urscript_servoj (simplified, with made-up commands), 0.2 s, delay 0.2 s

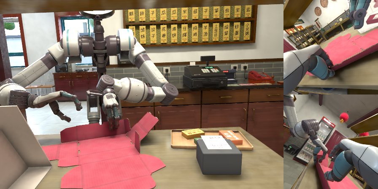R joints 44 54 -34 105 133 -45 -78, 632 -148 126, 18 69 -71, 18 68 71, 60, tips 21 18 153, 30 98 154, 5 99 155. L joints 57 29 -62 121 -5 -98 74, 642 32 45, 26 6 -96, -94 -21 -27, 4, tips 22 -45 153, 30 -68 155, 6 -71 154. Torso joints 497. Base. Camera 1620 1 386, -96 18 -19, 19 98 -4
right: servoj([0.7732, 0.9451, -0.5895, 1.8246, 2.3190, -0.7916, -1.3552])
right: rq_move(125)
right: set_thumb([0.021, 0.018, 0.153])
right: set_index([0.030, 0.098, 0.154])
right: set_middle([0.005, 0.099, 0.155])
left: servoj([0.9999, 0.5134, -1.0901, 2.1196, -0.0872, -1.7044, 1.2833])
left: rq_move(247)
left: set_thumb([0.022, -0.045, 0.153])
left: set_index([0.030, -0.068, 0.155])
left: set_middle([0.006, -0.071, 0.154])
set_torso([0.497])
set_base([0.000, 0.000, 0.0000])

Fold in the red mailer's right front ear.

right: servoj([0.7742, 0.9445, -0.5904, 1.8240, 2.3182, -0.7915, -1.3545])
right: rq_move(126)
right: set_index([0.030, 0.098, 0.155])
left: servoj([1.0098, 0.5204, -1.0494, 2.1096, 0.0071, -1.7003, 1.2499])
left: rq_move(255)
left: set_thumb([0.022, -0.058, 0.150])
left: set_index([0.030, -0.062, 0.152])
left: set_middle([0.006, -0.068, 0.153])
